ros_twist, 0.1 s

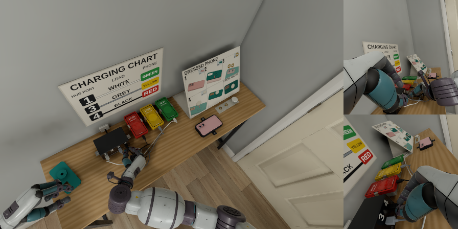R 798 -41 45, 86 -4 -51, -9 -99 -8, 0, tips 20 47 153, 24 70 155, 9 55 83. L 709 224 215, -8 -70 -71, -51 64 -58, 8, tips 22 -37 153, 24 -78 155, 9 -54 93. Base. Camera 476 12 926, 38 -35 -86, -56 -83 9

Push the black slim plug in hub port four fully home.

right_twist: {linear: {x: 0.000, y: 0.000, z: 0.000}, angular: {x: 0.00, y: 0.00, z: 0.00}}
right_gripper: {position: 0.002}
right_thumb: {thumb_x: 0.000, thumb_y: -0.010, thumb_z: 0.000}
right_index: {index_x: 0.000, index_y: 0.000, index_z: 0.000}
right_middle: {middle_x: 0.000, middle_y: -0.003, middle_z: -0.011}
left_twist: {linear: {x: 0.000, y: 0.000, z: 0.000}, angular: {x: 0.00, y: 0.00, z: 0.00}}
left_gripper: {position: 0.008}
left_thumb: {thumb_x: 0.000, thumb_y: 0.000, thumb_z: 0.000}
left_index: {index_x: 0.000, index_y: 0.000, index_z: 0.000}
left_middle: {middle_x: 0.000, middle_y: 0.000, middle_z: 0.000}
cmd_vel: {linear: {x: 0.000, y: 0.000}, angular: {z: 0.00}}
